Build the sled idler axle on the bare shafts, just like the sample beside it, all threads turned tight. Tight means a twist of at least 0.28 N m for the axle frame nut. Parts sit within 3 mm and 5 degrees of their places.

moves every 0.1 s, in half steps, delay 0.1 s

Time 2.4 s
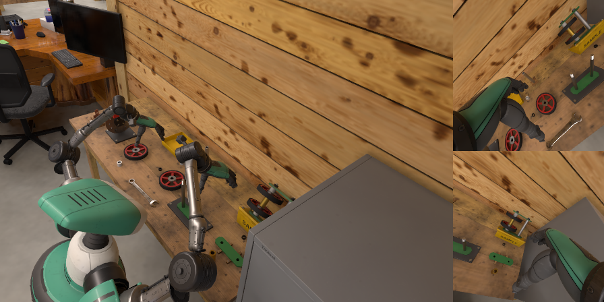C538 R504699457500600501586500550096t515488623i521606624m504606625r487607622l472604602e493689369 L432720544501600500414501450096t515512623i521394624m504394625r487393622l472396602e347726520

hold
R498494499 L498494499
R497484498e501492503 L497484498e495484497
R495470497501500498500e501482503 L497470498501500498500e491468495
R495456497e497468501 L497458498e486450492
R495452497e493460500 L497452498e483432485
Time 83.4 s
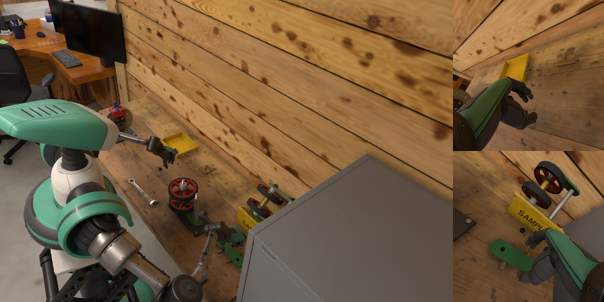C538 R526787462500600501577500563060t515509624i524584626m506584625r490540566l479539559e486718366 L441787583502600499476500403029t515475624i524431625m506431625r490460566l478461560e351716558

L446544551501478503500
L462530536501488503500
L481514519
L494504506500498500500
L500500500
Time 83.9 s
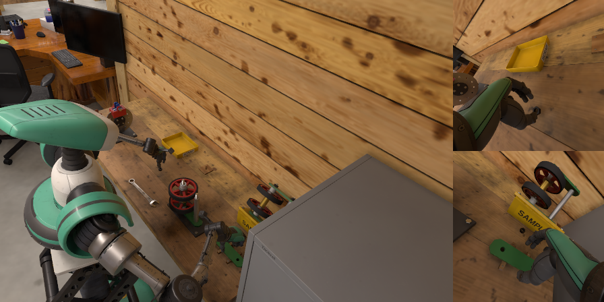C538 R526787462500600501577500563060t515509624i524584626m506584625r490540566l479539559e486718366 L432794591500600500487500401029t515475624i524431625m506431625r490460566l478461560e348715558

hold
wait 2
R502520501
R502538504498500499500
R501540503
R502530501t500504500i500498500m500497500
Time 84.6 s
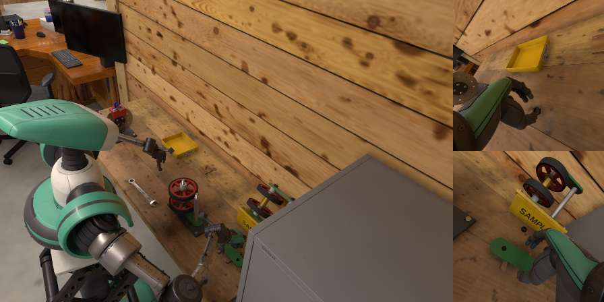C538 R526793463500600500577500564060t515509624i524584626m506584625r490540566l479539559e485720368 L432794591500600500487500401029t515475624i524431625m506431625r490460566l478461560e348716558

R500526500t500510500i500492500m500492500
R500524500t500513500i500488500m500488500
R500514500t500511500i500488500m500488500
R500504500t500501500i500499500m500499500
Rt501508498i499498499m500498498r500500498l500500499
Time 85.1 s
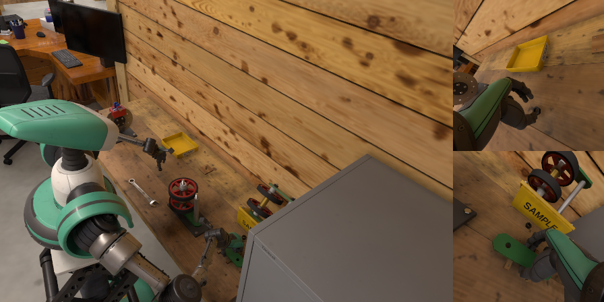C538 R526798463500600500577500563041t515518625i524574626m506574626r490540566l479539559e485722370 L432794591500600500487500401029t515475624i524431625m506431625r490460566l478461560e348716558

Rt502517496i499494498m500494497r500500497l500500497
Rt502521495i499491498m500491497r500500497l501500497
Rt502519496r500500497
Rt501520495i499488498m499489497r500500497l501501498
Rr500500497l500500498
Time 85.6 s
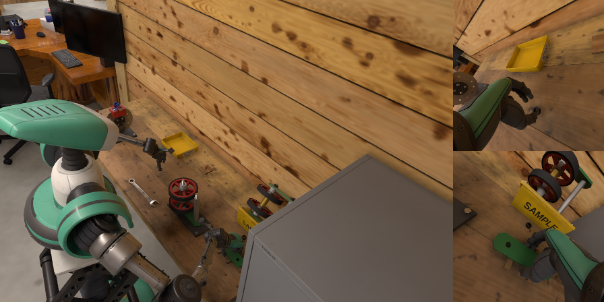C538 R526798463500600500577500563039t515521624i524575625m506575625r490540562l479540556e485722370 L432794591500600500487500401029t515475624i524431625m506431625r490460566l478461560e348716558

Ri499489498r500500497l500500498
Rr500500497l500500498
R500496500
R500482500r500501498l500501498e507486497
R500466500
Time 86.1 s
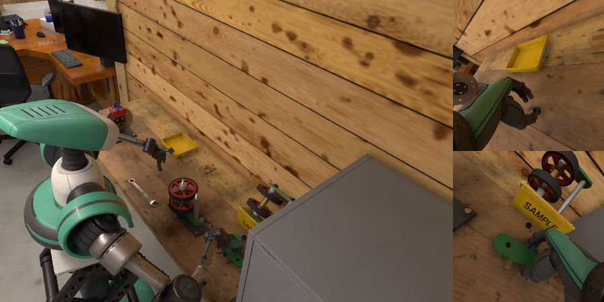C538 R526797463500600500577500563039t515521624i524574625m506574625r491540558l479540553e485721369 L432794591500600500487500401029t515475624i524431625m506431625r490460566l478461560e348716558

R500456500
R500454504r499501499l500501499
R494450522
R488446539
R481444566r500502499
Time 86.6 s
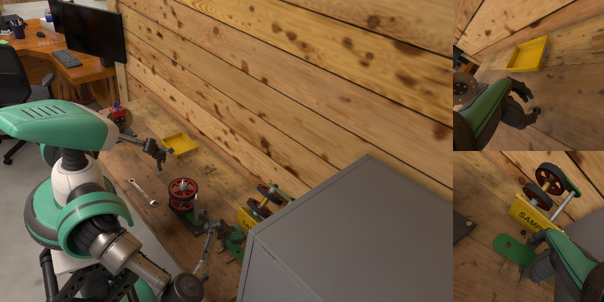C538 R525784467500600500577500563039t515521624i524574625m506574625r490541557l478542551e487718370 L432794591500600500487500401029t515475624i524431625m506431625r490460566l478461560e348716558

R476446586
R472446597e521502581
R471448599e520498587
R469448598e514496590
R468448595e508496591
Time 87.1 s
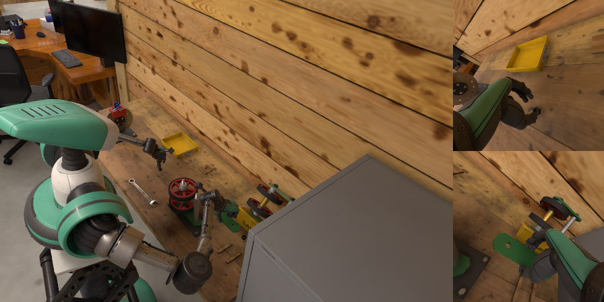C538 R518771492500600500577500563039t515521624i524574625m506574625r490543556l478542551e492719391 L432794591500600500487500401029t515475624i524431625m506431625r490460566l478461560e348716558

R462444594501498498500e505490589
R452446588e499488586
R441444579e494486580
R429444567e492486572
R418452544e492488556
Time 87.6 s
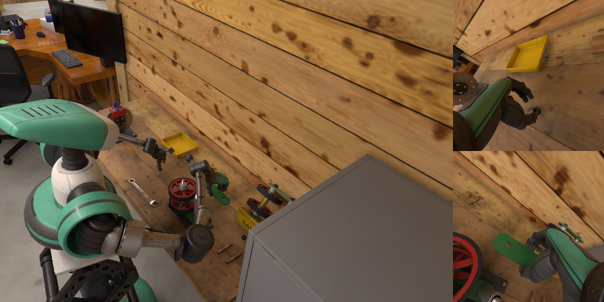C538 R504756515500600500577500564039t515521624i524574625m506574625r490543556l478542551e492715413 L432794591500600500487500401029t515475624i524431625m506431625r490460566l478461560e348716558

R415458526
R429466513
R449476507
R473488502
hold
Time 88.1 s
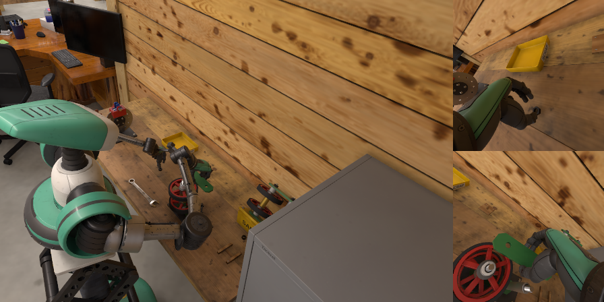C538 R488749519501600500577499564039t515521624i524574625m506574625r490543556l478542551e490714421 L432794591500600500487500401029t515475624i524431625m506431625r490460566l478461560e348716558

hold
hold
Lt500502500i499498501m500501500
Lt500509502i498489503m499508496
Lt500522502i496476502m499519479
Lt500530499i494470498m499524460
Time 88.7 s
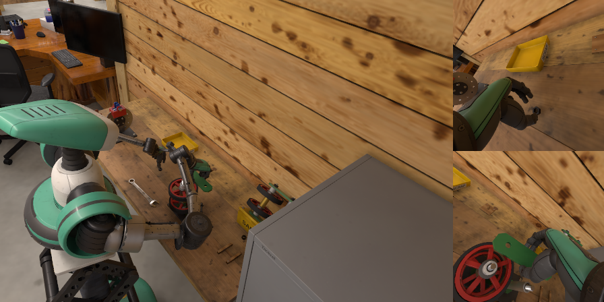C538 R488749519500600500577500564039t515521624i524574625m506574625r490543556l478542551e490714421 L432794591500600500487500401045t514490627i521413628m506446611r490460566l478461560e348716558

Lt501527497i494476496m500516459
Li497487497m501505473
Li497495498
Lm501500496
hold
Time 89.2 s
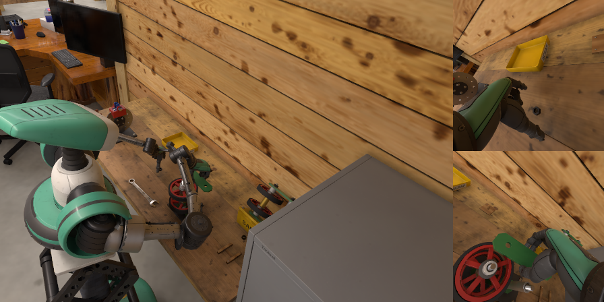C538 R488749519500600500577500564039t515521624i524574625m506574625r490543556l478542551e490714421 L432794591500600500487500401071t515512623i515394624m506456575r490460566l478461560e348716558

hold
hold
Rt500520495m500490498
hold
hold
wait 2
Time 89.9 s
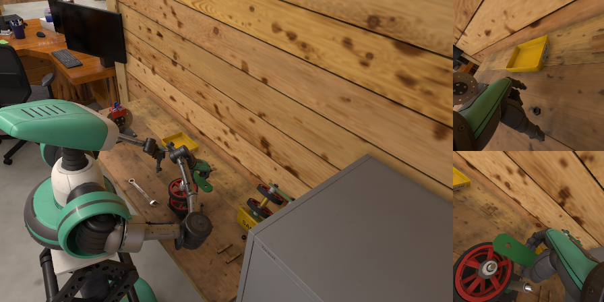C538 R488749519500600500577500564039t513521624i524574625m506575625r490543556l478542551e490714421 L432794591500600500487500401071t515512623i515394623m507456575r490460566l478461560e348716558

hold
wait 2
R488500493t503520496m500489497 Lt500493501i500510502
R475500483499500502500 L500498500t500487501i500515502
R471502475501500503500 Lt500486500i500517496
R472500476501500503500 Lt500488495i500513491
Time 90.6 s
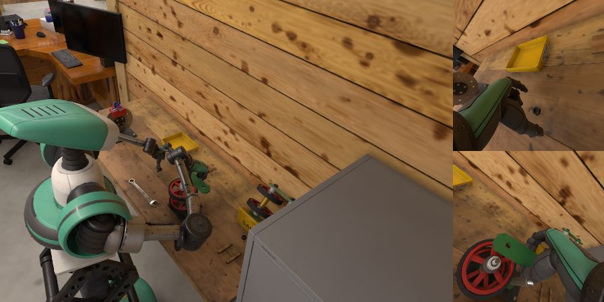C538 R484749516499600500577500564039t514520624i524574625m507574625r490543556l478542551e490716419 L432794591500600500487500401051t516500624i515410625m507456575r490460566l478461560e348716558

R474502477 Lt500489489i501511484
R475502480 Lt500488484i501510487
R484506488 Lt500490487i501510492
R496510495 L498498499t501489492i501509497
R500512500 Lt500498498i500500499m500500499
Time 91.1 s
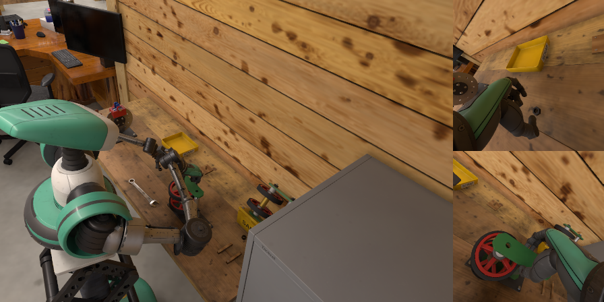C538 R479751512499600500577501564039t514520624i524574625m507574625r490543556l478542551e490718416 L432794591500600500487500401025t516482607i517428608m507456575r490460566l478461560e348715558

R500512500e502500497 Lt501493498i501504498m500500497r500500498l501499498
R500512500e502500497 Lt500497499i500502500m499500500r500501500l501500500
R500510500e500502496 Lt500497500r500500501
R500506500 Lt500499500r500500501l500500501
Lt500498499i500503499m500500499l500499500
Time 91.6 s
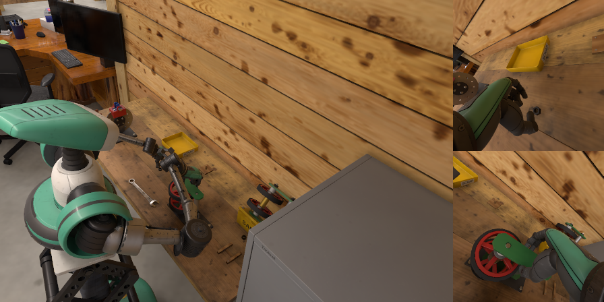C538 R479754512499600500577501564039t515520624i524574625m507574625r490543556l478542551e490718416 L432794591500600500487500401018t516477606i517430607m506456574r490460566l479461560e348715558

Lt501500500i500500501m501500500
Lt500498500i500503500
Lt500500501i500499501m500500501
R500498500502500501500 Li500499500
R498504499 Ll500501500
R498514499
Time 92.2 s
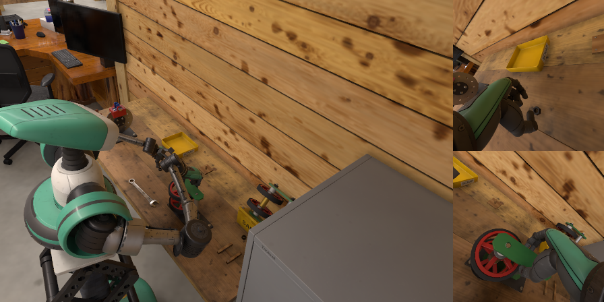C538 R479755512498600501577501564039t515520624i524574625m507574625r490543556l478542551e490718416 L432794591500600500487500401016t517475607i517431608m506456574r490460566l479461559e348715558

R500522500
R500520500
R500514500
hold
R498504499
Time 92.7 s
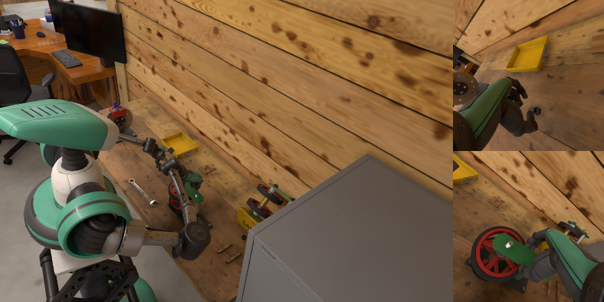C538 R479758512499600501577501564039t515520624i524574625m507574625r490543556l478542551e489720415 L432794591500600500487500401017t517475607i517430608m506456574r490460566l479461559e348715558

hold
hold
Rt501511498i500495499m500495499 L497518498
R500502500t500501500i500500501m500499500 L492536498502500501500
Rt500499500i500501500m500501500 L492540498
Rt500499500i500502500m500502500 L496532500
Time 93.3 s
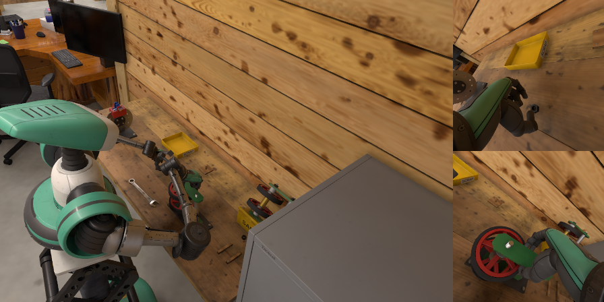C538 R479758512498600501577501564042t515518624i524575626m507575625r490543556l478542551e489720415 L431800591500600500487500401017t517475607i517430608m506456574r490460566l479461559e349718557

Rt500498500m500502500 L498526499
R498498499t500498500i500503500m500503500 L498524499
R498480499t500491500i500508500m500508500r500499504l500498502 L498522499
R502460497t500504500i500497500m500497500r500497510l501497508 L498520499
R518446485l501498508 L500512500
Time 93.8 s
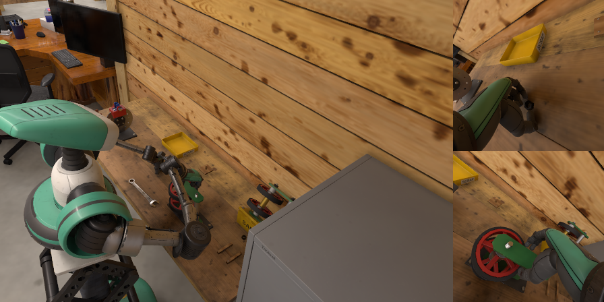C538 R479753511498600501577501564048t515516625i524578626m507578625r490540563l479539556e490719415 L430806591500600501488501401016t516475606i517431607m506456574r490460566l479461559e350721556

R537446469t501506500i500489500m500489500r500499506
R560462450t500505500i500495500m500495500e523474442 L501506498
R579480435t500504500i500496500m500496500
R587504429t500504500 Lt501501500
R586524428t500504499i499496499m500497499 Li500500501
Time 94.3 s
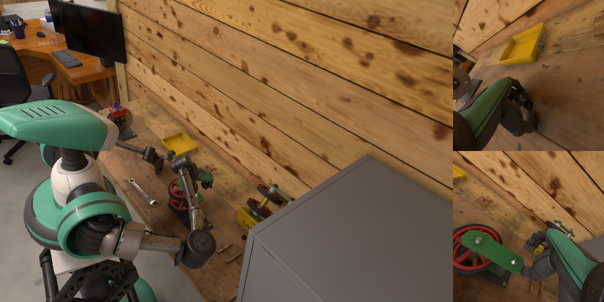C538 R495747497498600501577501564032t515523625i524570625m507570625r490540566l479539559e494714399 L431806591500600501488501401016t516475606i517431607m506456574r490460566l479461559e350722556

R582538430t500501500i500499500m500499500 Lt501501501
R581544432 Li500499502
R581550432e487494425
R578552433e486490433
R577552434 Li499499502
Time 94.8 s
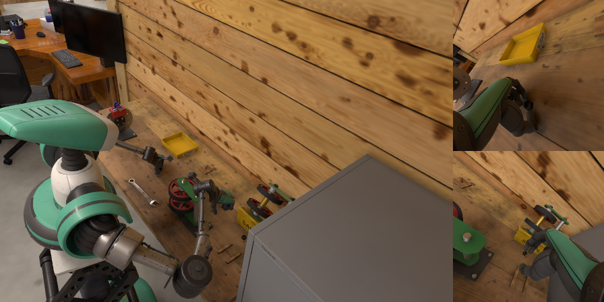C538 R517759479498600501577501564030t515524625i524569625m507569625r490540566l479539559e492714377 L430806591500600501488501401017t517476606i517431607m506456574r490460566l479461559e350722556

R577554434
R576550436 Lt501501501
R568546441
R556538454 Li499498502
R538526467
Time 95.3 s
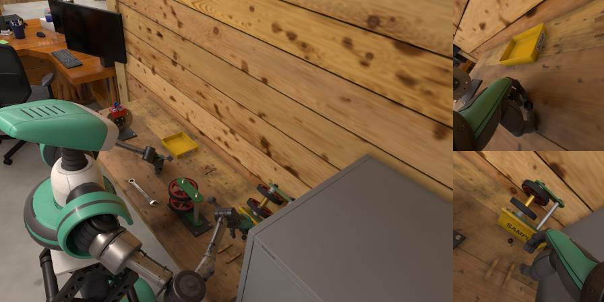C538 R535771462498600501577501564030t515524625i524569625m507569625r490540566l479539559e488714367 L431806591500600501488501401017t517476607i517431608m506456574r490460566l479461559e350722556

R519514484
R507504497
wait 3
Li499497501
R501500503
R500500504499500502500
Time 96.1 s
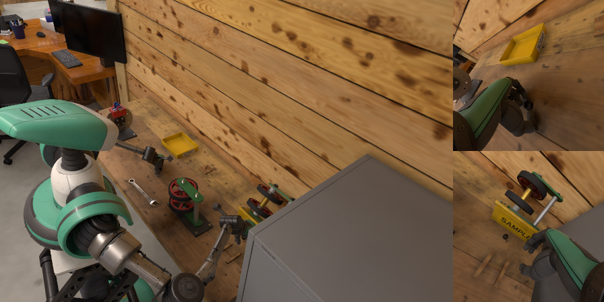C538 R538773460499600501577501564030t515524625i524569625m507569625r490540566l479539559e487714366 L431806591500600501488501401017t517476606i517431607m506456574r490460566l479461559e350722556

Lt500501500
Li499498502
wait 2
L500504500t500496500i500504501
L500500500
Lt500496500i500505500
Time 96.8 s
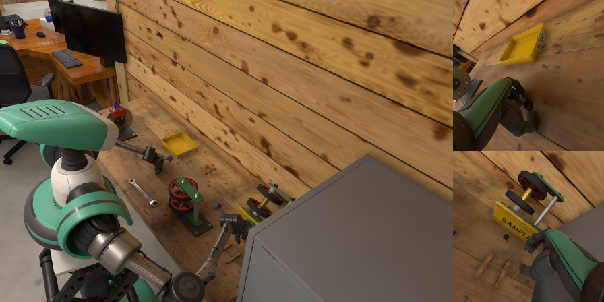C538 R538773461498600500577501564030t515524625i524569625m507569625r490540566l479539559e487714367 L431806591500600501488501401015t517474606i517432608m506456574r490460566l479461559e350721556

Lt500497500i500505500
Li500505500
L499500497t500498500i500504500
Lt500498500
Lt500501500i500501500
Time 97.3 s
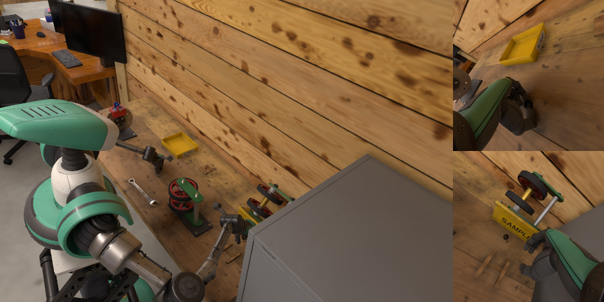C538 R538773461498600500577501564030t515524625i524569625m507569625r490540566l479539559e487714367 L431806591500600501487501401007t517470606i518438608m506456574r490460566l479461559e350721556

Lt501499499i501503499m500500499r500500499
Lt501496497i501506497m500500497r500500497l501500498
Lt501493497i501507497
Lm500500497r500500497l501500497
L500496500t500493497i501508497m500500497r500500497
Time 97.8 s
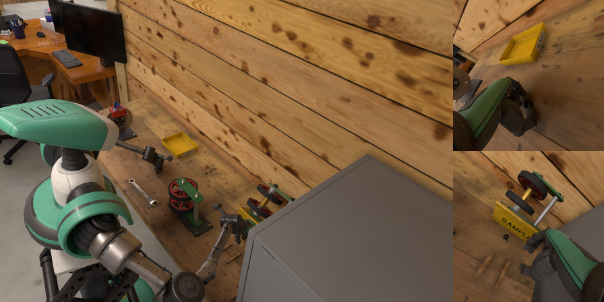C538 R538773461498600500577501564030t515524625i524569625m507569625r490540566l479539559e487714367 L430806590500600501487500401006t518469606i518439607m506456572r490460563l479461558e350721556

L500482500m500500497r500500497l501500497
L500466500m500500497r500500497
R500498500 L501456498m500500497r500500497l500500498
L503454495
L512446479500504500500t500494497m500500497r499499498l500499498
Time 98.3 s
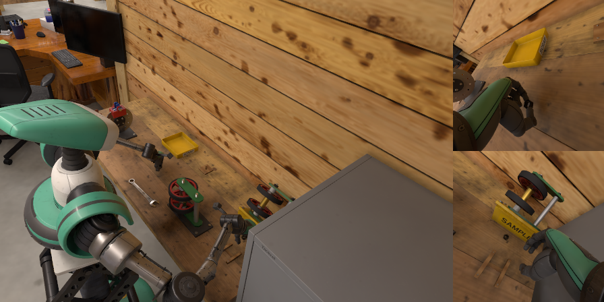C538 R538773461498600500577501564030t515524625i524569625m507569625r490540566l479539559e488714367 L431798590500600501487501401006t518469606i518439608m506456567r491460559l479461554e348717557

L523440462500508500500t500495497m500500497
L536434440499514502500i502508496r500499498
L548432424499518502500m500499498r500499499l500499499
L552432417500520500500i501507497r500499499
L551432416500520500500e528514503
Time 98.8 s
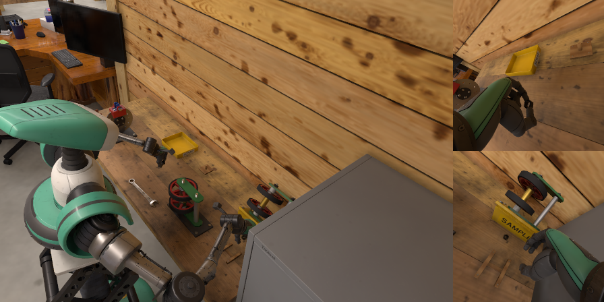C538 R538773461498600500577501564030t515524625i524569625m507569625r490540566l479539559e488714367 L441780574500600501475501403006t518468606i518439608m506456563r490459557l479460552e350716558

L551434416499522502500t500496498r499499499l500499499e538518502
L552434417499522502500e547526500
L553434415498520499500r500498499
L553434415498520499500
L554438414500520500500
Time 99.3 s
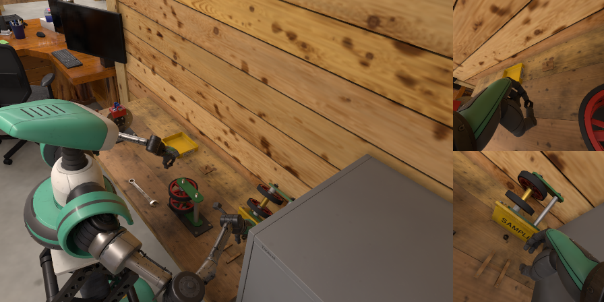C538 R538773461498600500577502564030t515524625i524569625m507569625r490540566l479539559e487714367 L455761551500600501457501410006t518469606i518439608m506455563r490457556l478459551e364723558

L555442412500522500500t499496498
L558446411500522500500e594520484
L559452410499520502500e600514478
L560466405500520500500i501506497e600512469
L561482403500520500500
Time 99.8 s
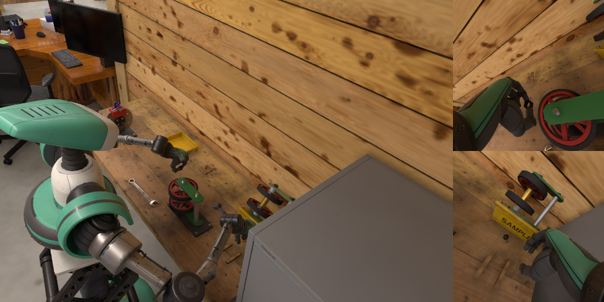C538 R538773461498600500577501564030t515524625i524569625m507569625r490540566l479539559e487714367 L469749529500600501442500419006t517468606i518439608m506455563r490457556l478459551e389729552

L556508410500520500500
L552530417498518499500
L541534436498512499500
L527526455498506499500
L513514478
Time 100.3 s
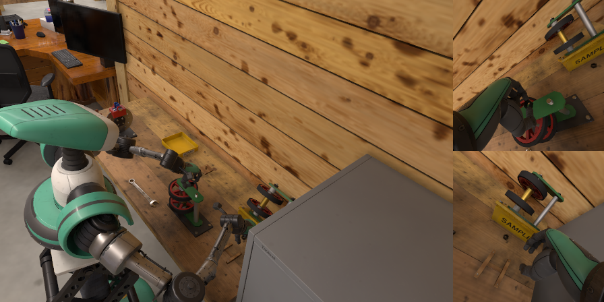C538 R538773461498600500577501564030t515524625i524569625m507569625r490540566l479539559e488714367 L483753507499600500430500429006t517468606i518439608m506455563r490457556l478459551e404733542

L504506493
hold
hold
hold
Rt500497500i499506501m499496498
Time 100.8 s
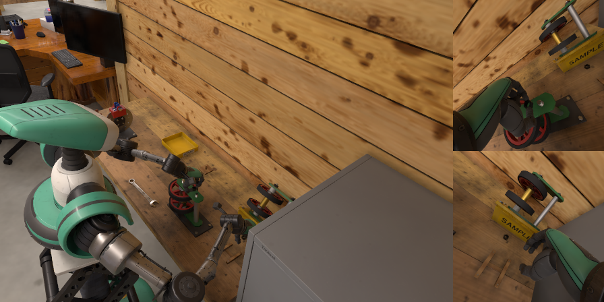C538 R538773461498600500577501564030t515524625i524569625m507569625r490540566l479539559e488714367 L484754506500600500430500429006t517468606i518439608m506455563r490457556l478459551e404733541

Rt500486502i497517502m498483486
Rt500473501i495527501m499477470
Rt500470498i495529497m500481459
Rt500478497i494519496m501492466
Rm501497484
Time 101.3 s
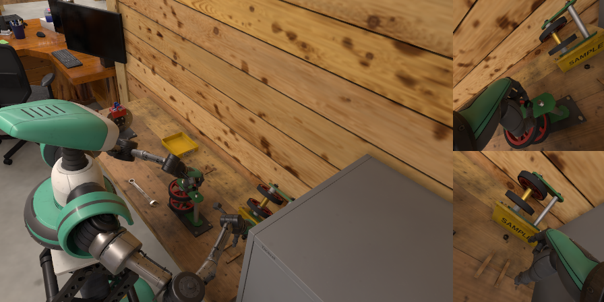C538 R538773461498600500577501564065t515493624i518601625m506544582r490540566l479539559e488714367 L484754506500600500430500429006t517468606i518439608m506455563r490457556l478459551e404734541

Rm501499494
Rm500500496
hold
hold
hold
hold
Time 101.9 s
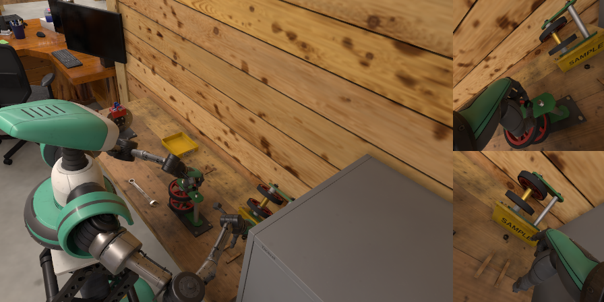C538 R538773461498600500577501564071t515488623i515605624m506544574r490540566l479539559e488714367 L484754506500600500430500429006t517468606i518439608m506455563r490457556l478459551e404733541

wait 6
Rt501508501i500497501 L514500485
R500498500t501514501i500492501 L524500475e529494483
Rt500514499i499489501 L520504479
Rt500512493i500488499 L507508492
Rt500513486i500487491 L500512500
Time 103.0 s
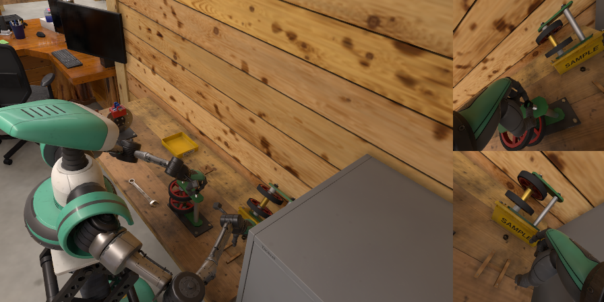C538 R538773461498600500577501564045t515507620i515591624m506544574r490540566l479539559e488714367 L487756502500600500430500429006t517468606i518439608m506455563r490457556l478459551e408733538

Rt501511485i501487485 L499512502
Rt501510489i501489485 L499510502t500497498i501507496
Rt501511495i501490491 L500512500
Rt500507498
Rt500502499i501496498r500500499 Lt500496499i501508496
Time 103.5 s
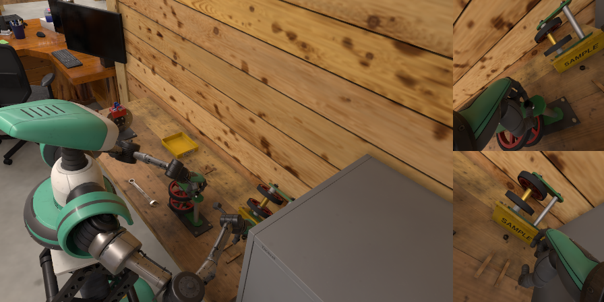C538 R538773461498600500577501564022t517522607i516574608m506544574r490540566l479539559e488714367 L487758502500600500430500429006t517468606i518439608m506455563r490457556l478459551e407734538

R500498500t500498500i501498500r499500500 L499500502
Rt500501500i500497500r500500501 Lt500495498
Rr500500501
Rt500501500i500499500
Rt501505498i501495498m500500499r500500498l500500499
Rt500501500i500499500m501500500r500500499l500499500 Lt500496498
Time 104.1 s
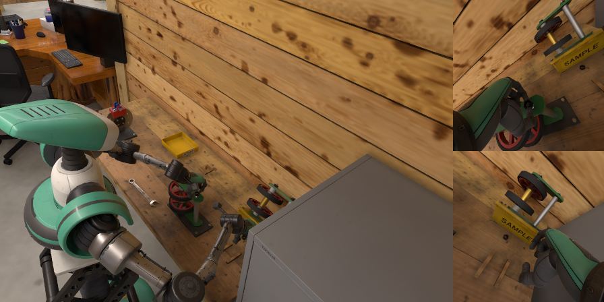C538 R538773461498600500577501564018t517524606i517569607m506544574r490540566l479539559e487714367 L487758502500600500430500429006t517468606i518439608m506455563r490457556l478459551e407734538

R501500498t500502499i500497499l500500499 L502500501i501507496
Rt500499501i500502501m500500501r500500501l500500501
hold
hold
L501504503
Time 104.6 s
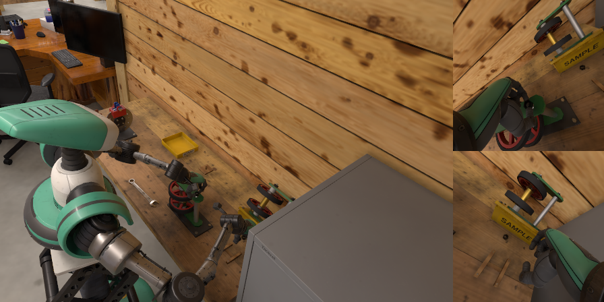C538 R538773460498600500577501564017t517525607i517569608m506544574r490540566l479539560e487713367 L487758502500600500430500429006t517468606i518439608m506455563r490457556l478459551e407734538

L501508503
L501512503
L501512503500508500500
L502510504500548500500
L503510502501590503500t500494497i502508497
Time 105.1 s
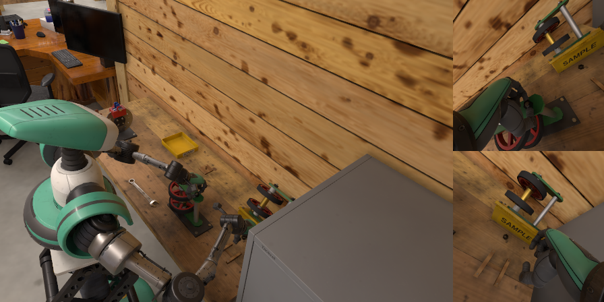C538 R538773460498600500577501564017t517525607i517569608m506544574r490540566l479539560e487713367 L487760502500600501420501440006t518469606i518440607m506455563r490457556l478459551e404734541

L501508503498610503500e438464563
R501500503 L501508503498614503500e447458557
L502508501499614502500
L502506501497612501500
L500506500496610502500
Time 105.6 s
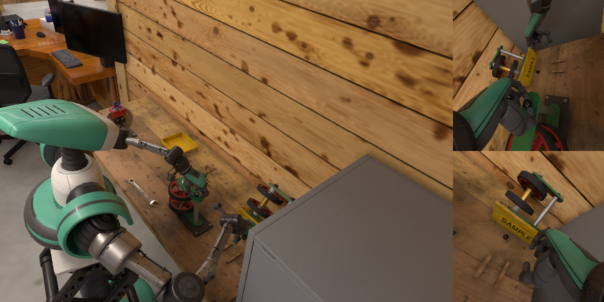C538 R538773460498600500577501564017t517525607i517569608m506544574r490540566l479539560e488714367 L488760502500600502407499537005t518468606i519440607m506455563r490457556l478459551e393724554

L502506501497606501500
L502504501496574500500
hold
L499504502500506500500
hold
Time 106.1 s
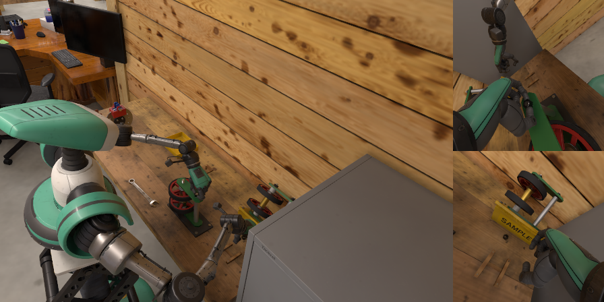C538 R538773460498600500577501564017t517525607i517569608m506544574r490540566l479539560e488714367 L488760502500600500438500578005t518468606i519439607m506455563r490457556l478459551e398722553

L499506502500504500500
R500500500 L499504502499538502500
L500502500501580503500
L503500499501606503500
L500500500499612502500
